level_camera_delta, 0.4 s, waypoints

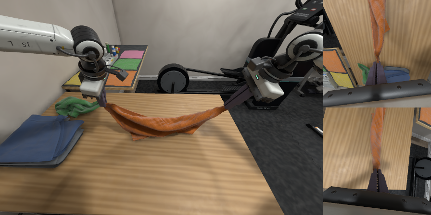R 272 327 363, -25 94 25, 2 -25 97, 3. L -243 327 377, -26 93 25, -2 26 -97, 3. Base. Head 0 43. Camera 1348, 0 68 73, 100 0 0

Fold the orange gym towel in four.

R501543538501500500503 L501544538500500500497 B500500500
